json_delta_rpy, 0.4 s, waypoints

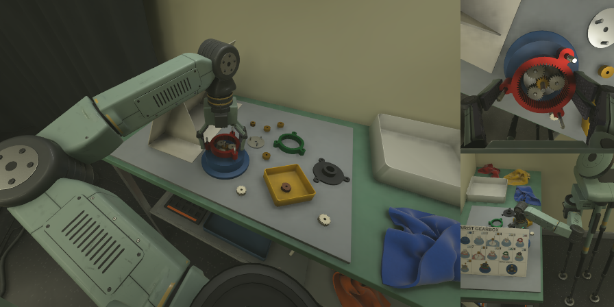R 619 177 83, 0 0 -100, 37 -93 0, 105. Base. Head 18 45. Camera 233 25 459, 67 22 -71, 31 -95 0

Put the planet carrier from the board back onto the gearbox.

{"arm": {"position": {"x": -0.8, "y": -0.4, "z": -8.6}, "rotation": {"roll": 0.3, "pitch": -0.2, "yaw": 0.2}, "grip": 0.80}, "base": {"forward": 0.0, "left": -0.2, "turn_left": 0.0}, "head": {"pan": -0.1, "tilt": 0.0}}
